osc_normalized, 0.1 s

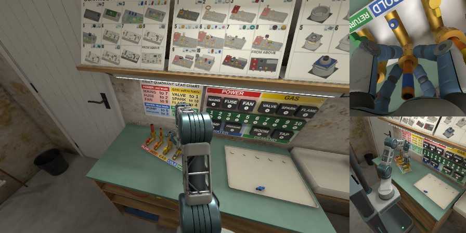R 560 248 90, 0 0 -100, 100 -3 0, 32, tips 0 -25 156, 26 0 157, 0 26 157, -25 0 157. Base. Camera 25 180 735, 78 15 -61, 19 -98 0

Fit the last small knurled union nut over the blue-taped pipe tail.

[0.001, -0.003, -0.004, 0.000, -0.001, 0.272, 0.53, 0.000, 0.000, 0.000, 0.000, 0.000, 0.000, 0.000, 0.000, 0.000, 0.000, 0.000, 0.000, 0.000, 0.000, 0.000]
